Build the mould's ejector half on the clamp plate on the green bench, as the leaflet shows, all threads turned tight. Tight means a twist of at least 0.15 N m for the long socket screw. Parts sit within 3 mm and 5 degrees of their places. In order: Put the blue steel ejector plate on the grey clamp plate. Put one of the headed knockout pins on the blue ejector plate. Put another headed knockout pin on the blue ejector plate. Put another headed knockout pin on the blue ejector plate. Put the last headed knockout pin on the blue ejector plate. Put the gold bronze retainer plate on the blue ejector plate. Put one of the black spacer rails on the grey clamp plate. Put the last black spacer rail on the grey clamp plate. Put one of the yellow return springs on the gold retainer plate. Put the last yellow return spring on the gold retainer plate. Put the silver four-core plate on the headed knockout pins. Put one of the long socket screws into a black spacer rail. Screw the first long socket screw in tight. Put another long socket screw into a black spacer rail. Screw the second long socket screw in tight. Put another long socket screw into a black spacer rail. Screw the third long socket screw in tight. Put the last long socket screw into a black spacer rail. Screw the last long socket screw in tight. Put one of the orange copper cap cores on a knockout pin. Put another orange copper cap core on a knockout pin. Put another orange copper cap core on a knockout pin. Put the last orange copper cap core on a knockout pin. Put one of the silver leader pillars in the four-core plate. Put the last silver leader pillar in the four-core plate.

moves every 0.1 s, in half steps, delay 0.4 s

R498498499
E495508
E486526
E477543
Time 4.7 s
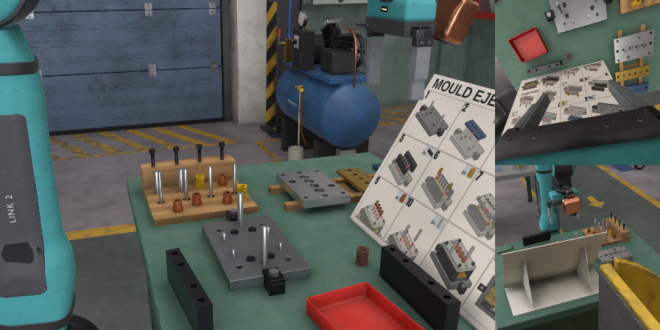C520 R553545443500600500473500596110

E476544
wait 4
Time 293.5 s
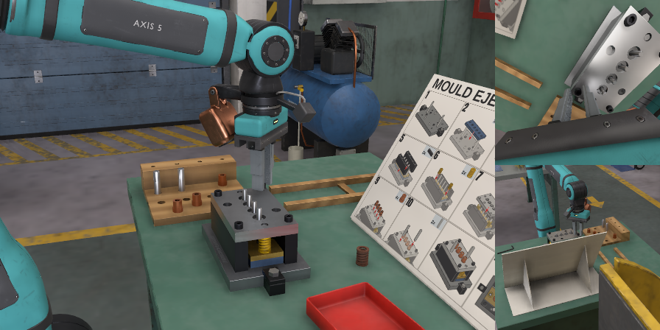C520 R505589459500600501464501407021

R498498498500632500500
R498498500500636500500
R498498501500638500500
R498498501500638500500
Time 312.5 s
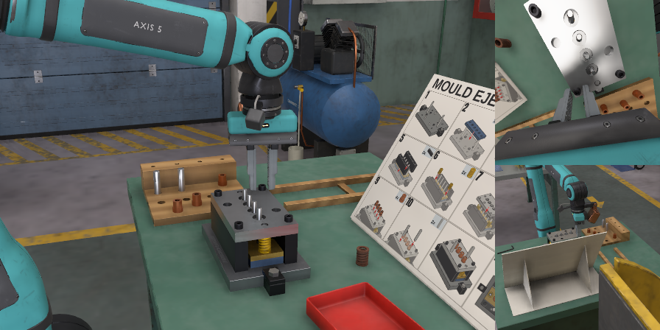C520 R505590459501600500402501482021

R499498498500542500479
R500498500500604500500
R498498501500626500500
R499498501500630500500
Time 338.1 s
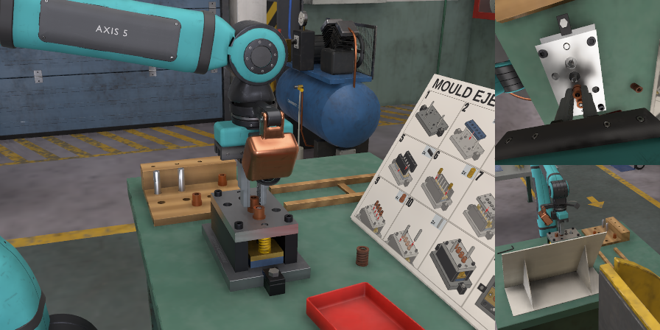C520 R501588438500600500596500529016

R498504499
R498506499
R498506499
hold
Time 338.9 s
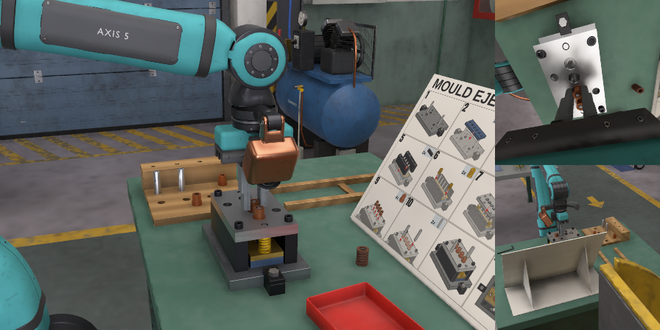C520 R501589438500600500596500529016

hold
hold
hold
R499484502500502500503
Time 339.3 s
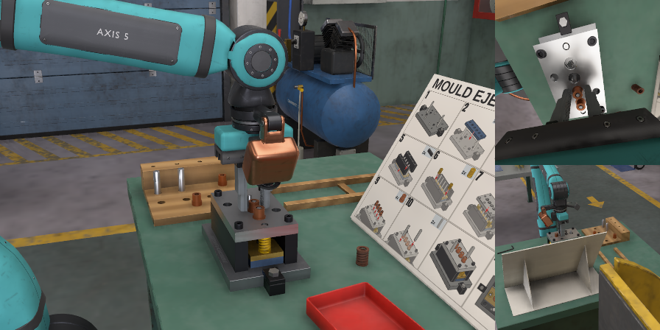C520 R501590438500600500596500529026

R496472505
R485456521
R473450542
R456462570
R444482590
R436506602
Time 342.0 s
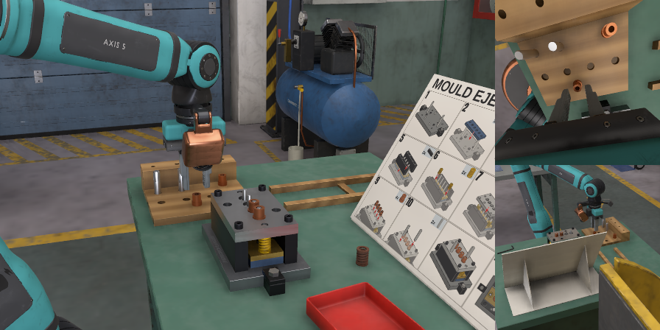C520 R474600484500600500596500529029

hold
R498498499500498500471
R498498499
hold
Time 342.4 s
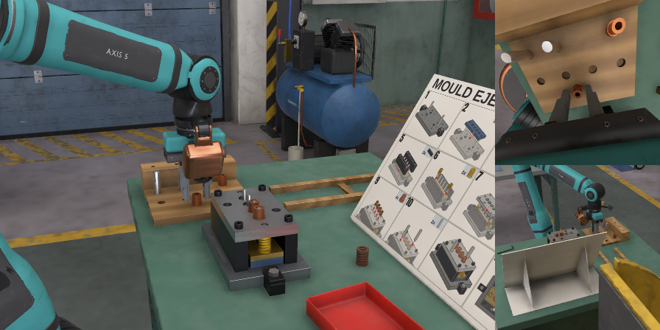C520 R474605484500600500596500529029

hold
hold
hold
R500486500
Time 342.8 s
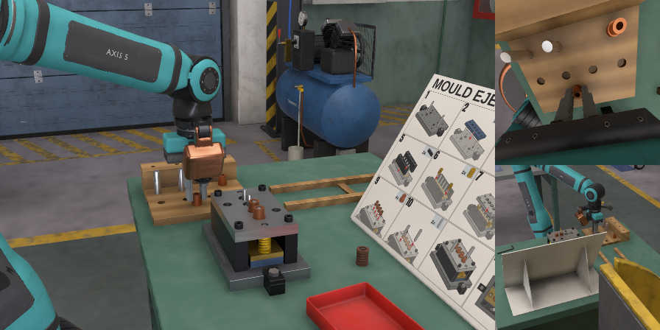C520 R474605484500600500596500529016

R501472498
R505450491
R510434480
R526428456
R542432431
R555440412
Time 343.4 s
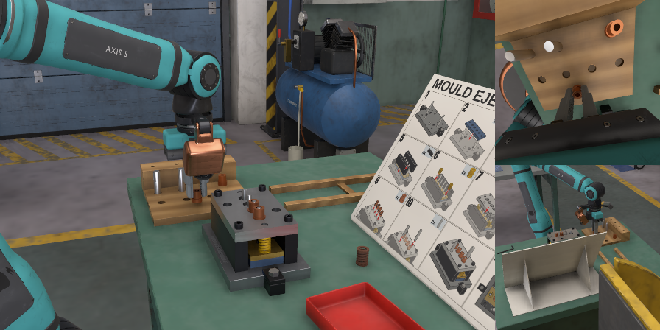C520 R474603484500600500596500530016

R559446405
R561448404
R560450401
R559454403
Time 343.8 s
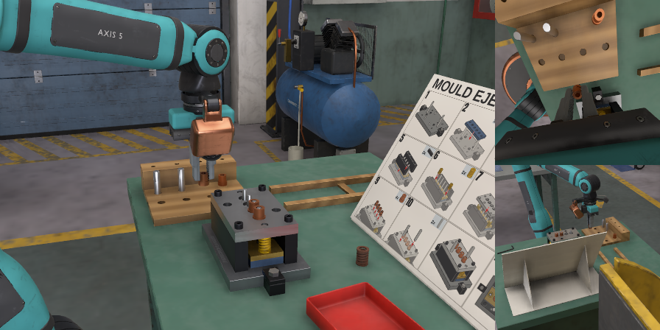C520 R478592477499600500596500530016

R558462409
R549480423
R538498439
R523512461
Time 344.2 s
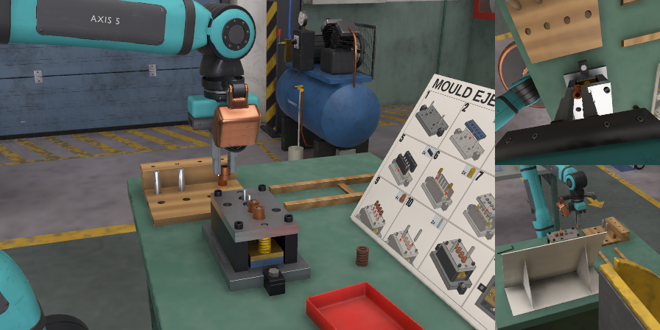C520 R490582459499600501596500530016

R512518481
R504514495
hold
hold
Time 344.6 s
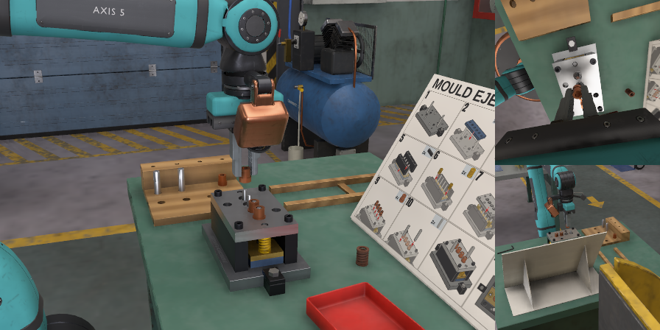C520 R498579446499600500596500530016

hold
hold
hold
hold
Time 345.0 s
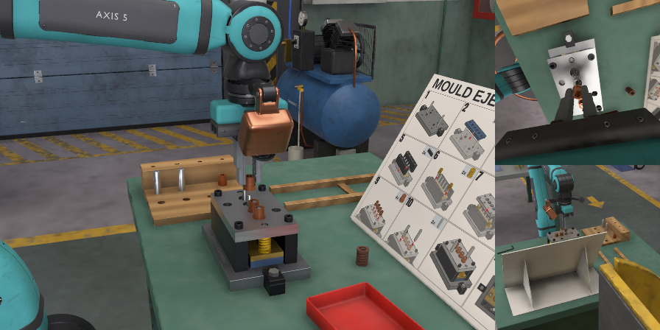C520 R499581444500600500596500530016

R498500499
R498504499
R498508499
R498510499
R498512499
R498512499
R498512499
R498512499
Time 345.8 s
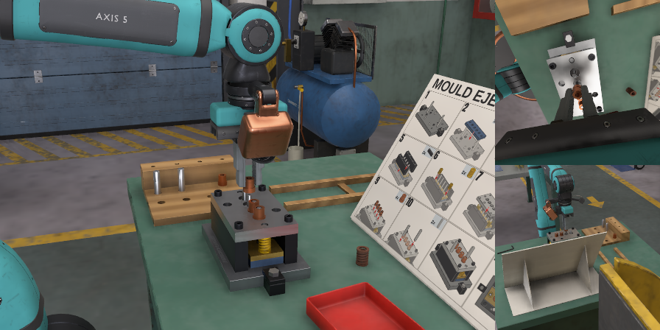C520 R499582444500600500596500530016

R498512499
R500512500
R500512500
R500508500
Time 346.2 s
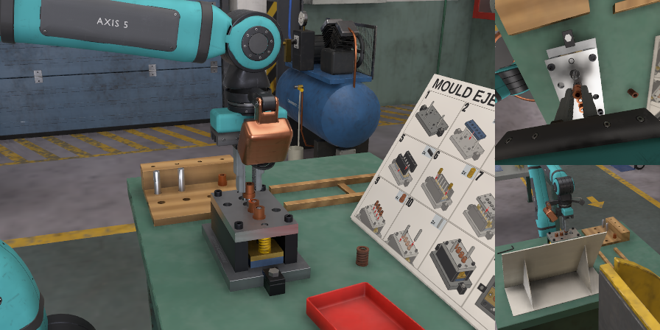C520 R499585444500600500596500530016

R500504500
R499500502
R497500501
hold
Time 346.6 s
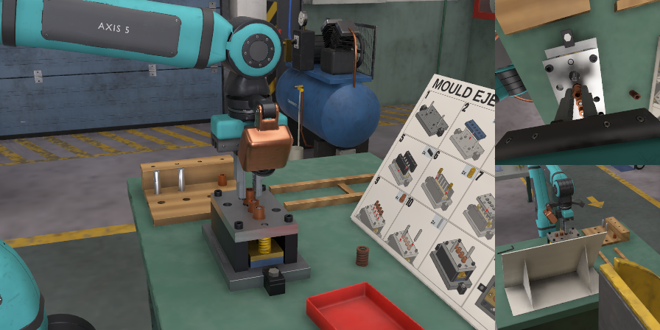C520 R499587444500600500596500530016

R496500499
hold
R497500497
R499500497
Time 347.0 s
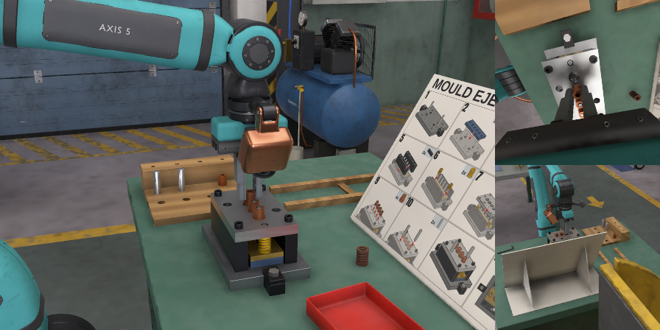C520 R499588445500600500596500530016

hold
R500500500
hold
R499500502
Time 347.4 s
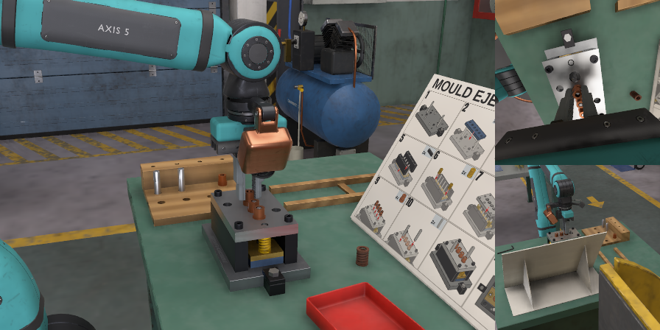C520 R499588444500600500596500530016

hold
R498502499
R498504499
R498506499
R498506499
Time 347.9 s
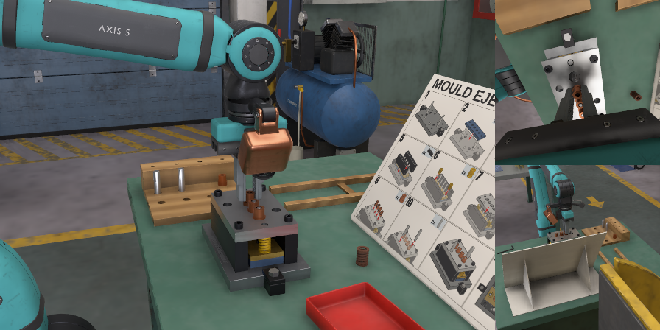C520 R499588444500600500596500530016

hold
hold
R498500499500502500510
hold
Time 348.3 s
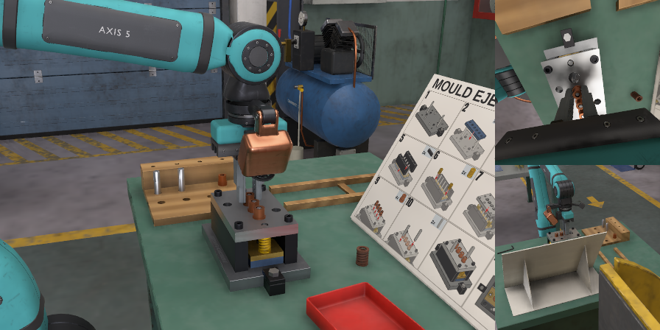C520 R499589444500600500596500530016

hold
hold
hold
hold
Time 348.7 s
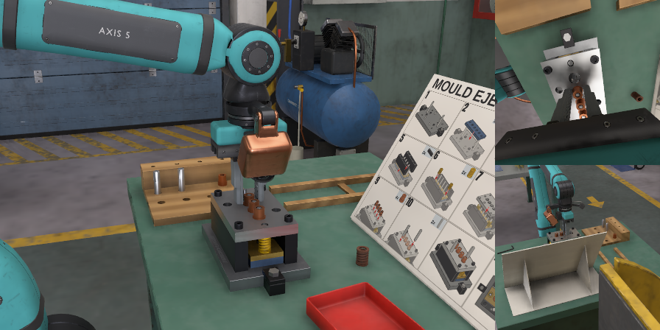C520 R499590444500600500596500529026

R499484502500500500503
R498472506
R494458527
R486456554
R480468586
R475488605
R473506617
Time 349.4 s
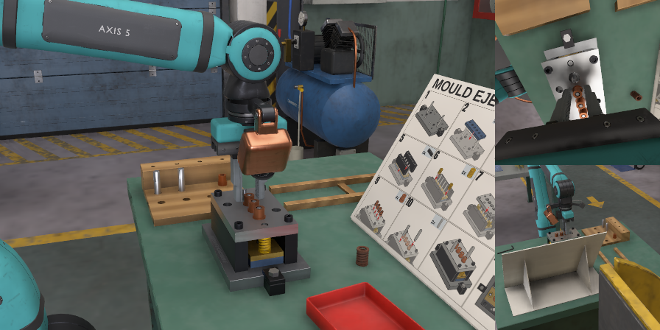C520 R499588445500600500596500529026

R472518621
R472526621
R472528621
R470528620
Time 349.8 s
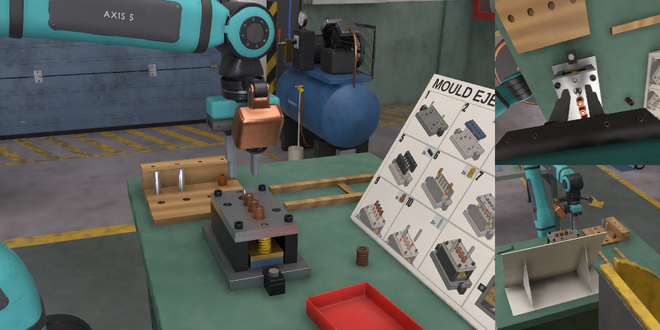C520 R497582457500600499596500529029

R470528620
R473528617
R473528611
R478530594
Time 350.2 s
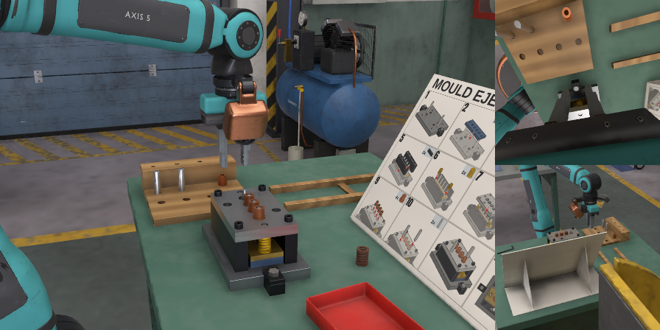C520 R493585476500600499596500529029

R480532573
R488528547
R492522525
R498512508
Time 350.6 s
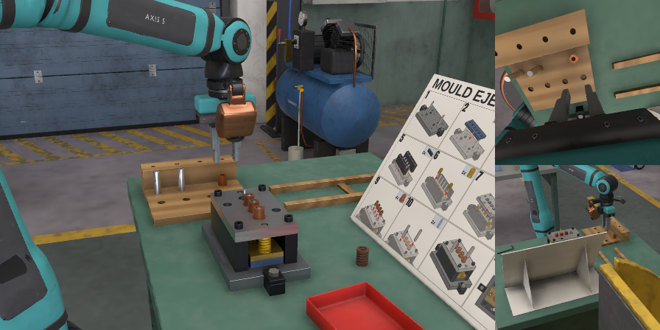C520 R487591499500600499596500529029

hold
hold
hold
hold
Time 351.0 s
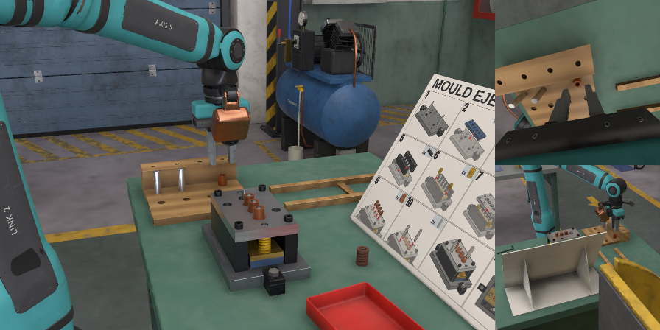C520 R485596509500600499596500529029

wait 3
R499498498
hold
hold
R499506498
R499518498
R498530499
R498538499
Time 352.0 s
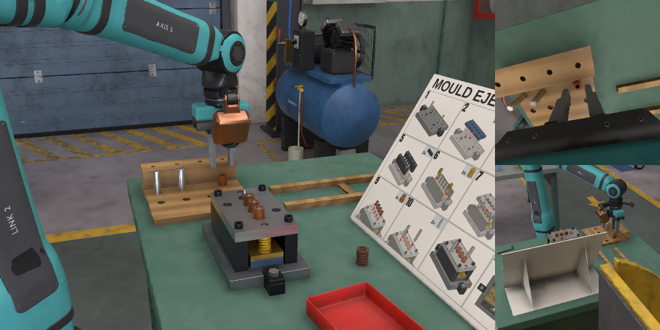C520 R485597509500600500596500529029

R498532499
R499522498
R499510498
hold
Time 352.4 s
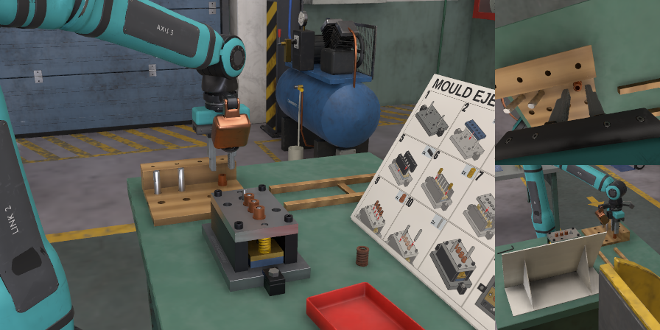C520 R485600509500600500596500529029

hold
R498498499501498498471
hold
hold
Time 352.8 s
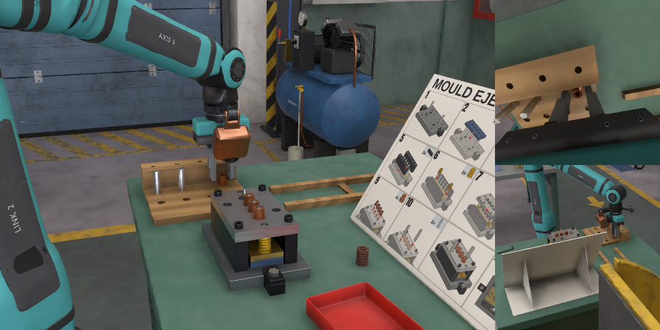C520 R485605509500600500596500529029

hold
hold
hold
R499486497
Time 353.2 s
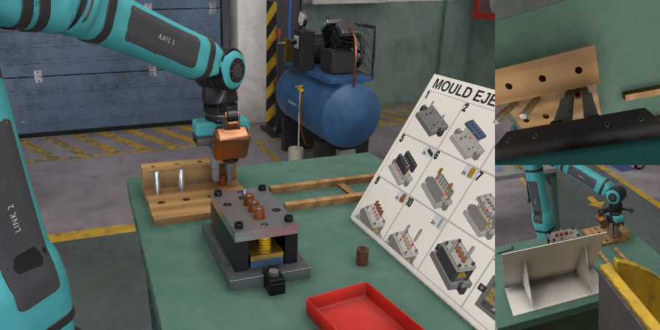C520 R485605509500600500596500529016

R499470496
R502450488
R503438476
R510436447
R516440417
R519450391
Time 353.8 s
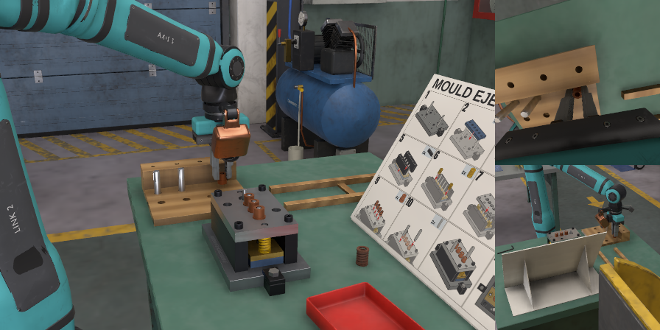C520 R485603509500600500596500530016

R522458383
R522462381
R524462382
R525462380
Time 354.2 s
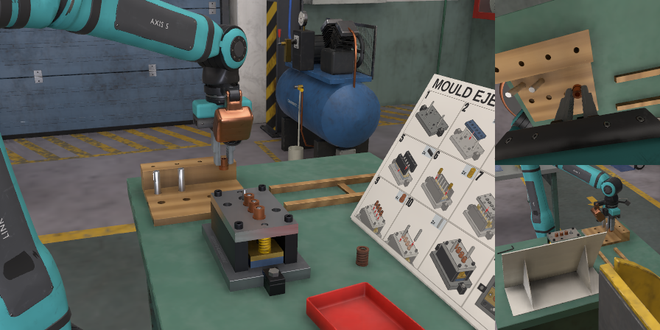C520 R486594504500600500596500530016

R525464380
R522464383
R522468390498502499500
R517480405
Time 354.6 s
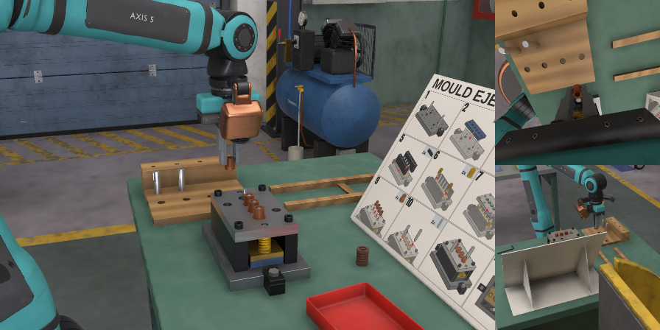C520 R491586481500600501595500530016

R515494423
R509506450
R506514475
R500512492
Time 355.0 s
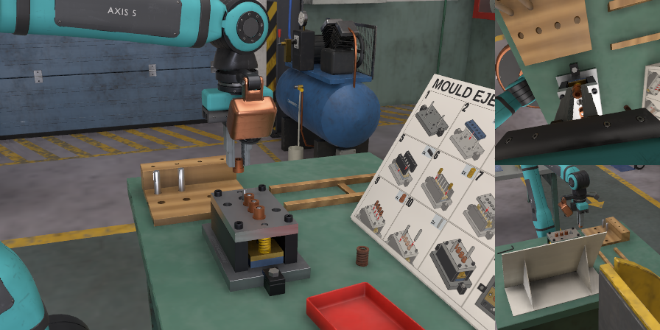C520 R495581463500600501596500530016

hold
hold
hold
hold
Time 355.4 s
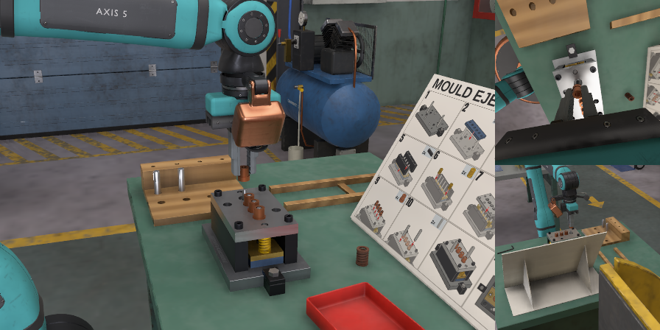C520 R497580450500600500596500529016

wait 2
R500500500
R500504500
R500508500
R498510499
R498510499
R498512499
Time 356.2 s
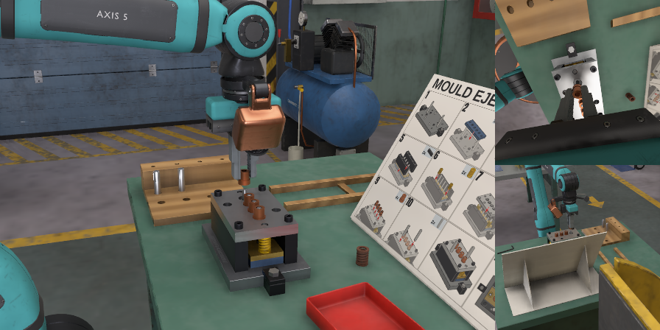C520 R497581450500600500596500529016

R498512499
R498512499
R498512499
R500512500
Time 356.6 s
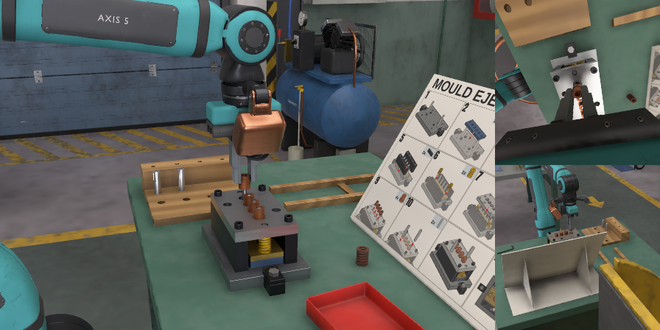C520 R497583450500600500596500529016

R500512500
R500510500
hold
hold
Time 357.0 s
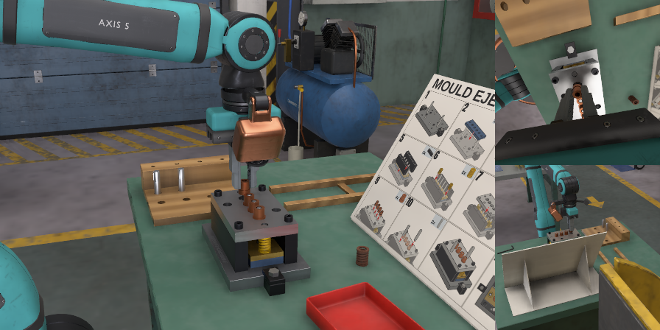C520 R497586450500600500596500529016

R498500501
hold
hold
R496498499
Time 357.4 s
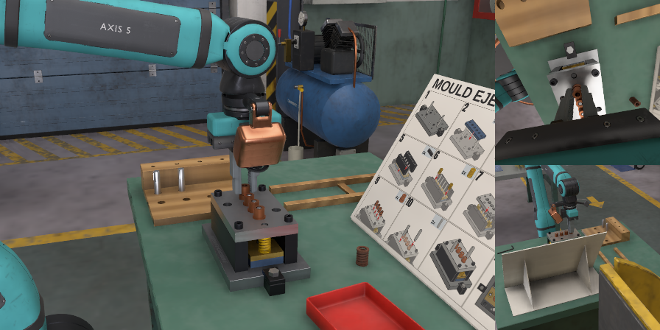C520 R498588450500600500596500529016

R497498497
R499500498
R501500498
hold
hold
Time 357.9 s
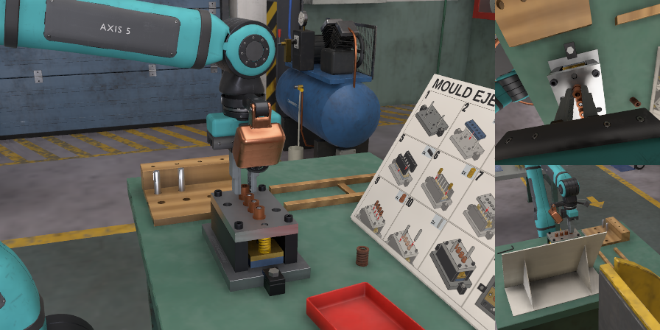C520 R497588450500600500596500529016

R500500500
R498500499
R498502499
R498504499
R498506499
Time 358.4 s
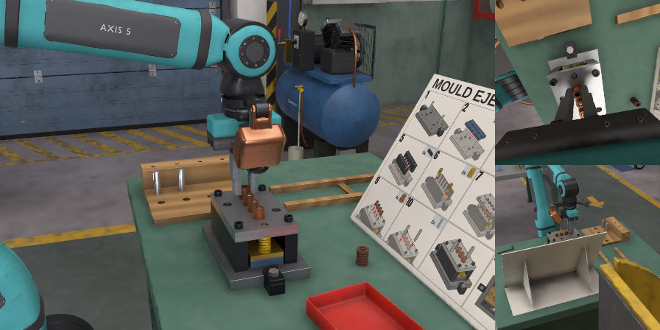C520 R498588450500600500596500529016

R498506499
hold
hold
R498500499500500500510
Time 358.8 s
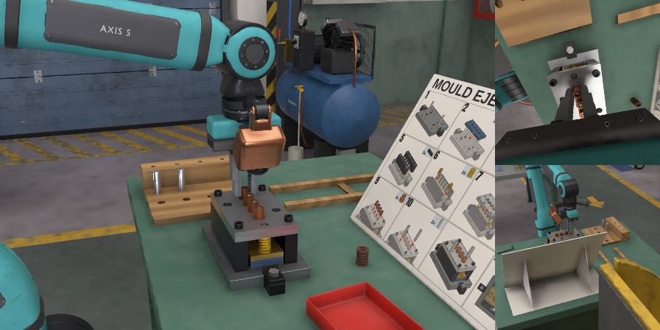C520 R497589450500600500596500529016

R498498499
hold
hold
hold
hold
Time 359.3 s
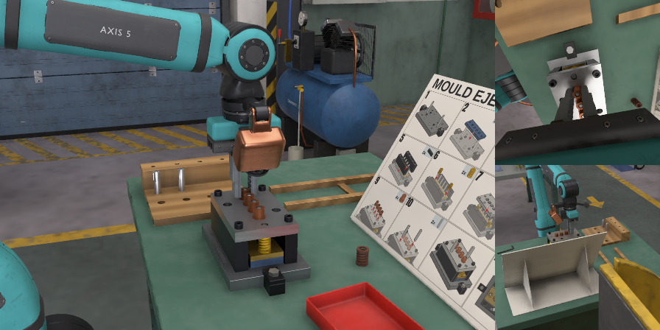C520 R497589450500600500596500529019

R500488500
R500476500
R501456502
R504444507
R516452522
R529470536500498500495
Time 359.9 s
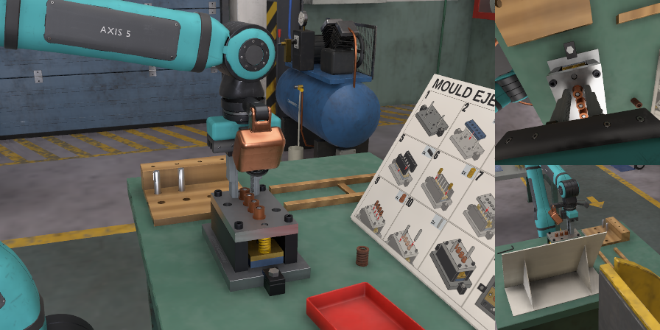C520 R497589450500600500596500529026

R535496544
R534512540
R521522527
R510520514
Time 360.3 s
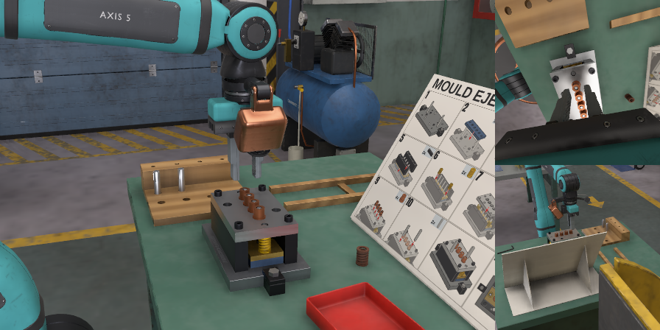C520 R499581452501600500596500529026

hold
hold
R498500499
hold
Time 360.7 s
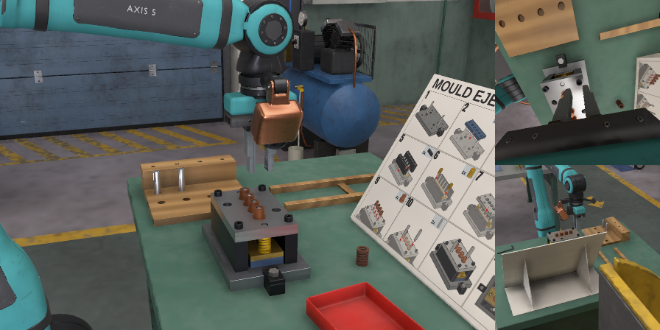C520 R504581458500600500595500530021

hold
hold
hold
R498504499
